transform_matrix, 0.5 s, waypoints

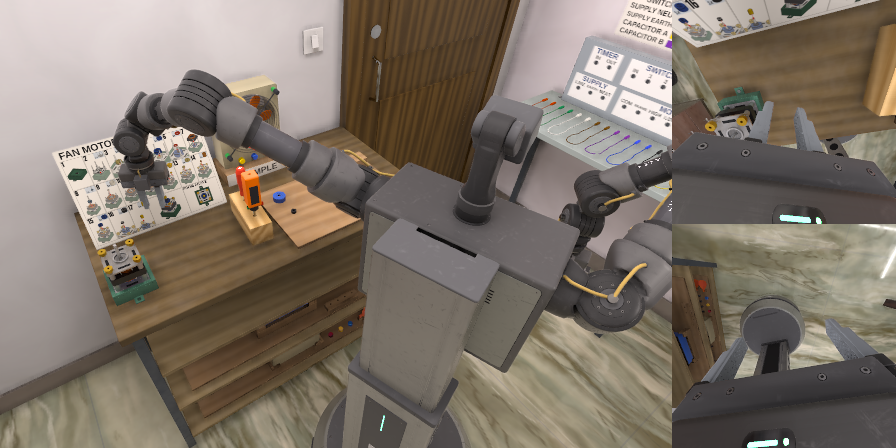R 342 -180 914, 0 0 -100, 0 -100 0, 110. L -139 781 1006, 0 1 -100, 71 -70 0, 30. Base. Camera -587 -133 1762, 61 42 -67, 58 -81 2
right matrix: 1.000 0.000 0.001 0.342 0.000 -1.000 0.003 -0.180 0.001 -0.003 -1.000 0.914; gripper: 0.110
left matrix: 0.704 0.710 0.003 -0.139 0.710 -0.704 0.006 0.781 0.006 -0.002 -1.000 1.006; gripper: 0.030
base: 0.000 0.000 0.000

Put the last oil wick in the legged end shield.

left matrix: 0.627 0.779 0.004 0.031 0.779 -0.627 0.004 0.737 0.006 0.001 -1.000 1.050; gripper: 0.046
